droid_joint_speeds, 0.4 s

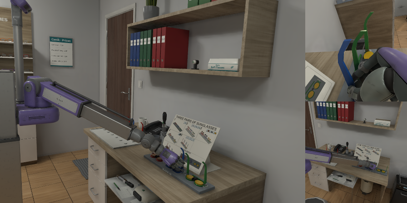R joints 52 71 309 15 -13 48, 663 -710 77, 77 -5 -63, -8 -100 -3, 1, tips 15 39 121, 23 54 121, 6 55 123, -8 28 64, -17 31 56. Torso joints 706. Base. Camera -190 -1639 618, 56 82 -15, 83 -56 4

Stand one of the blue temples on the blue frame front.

[0.00, -0.02, 0.008, 0.02, 0.02, -0.02, 1.00, 0.000, 0.000, 0.000, 0.000, 0.000, 0.000, 0.000, 0.000, 0.000, 0.000, 0.000, 0.000, 0.000, 0.000, 0.000, 0.000, 0.000, 0.000, 0.000]
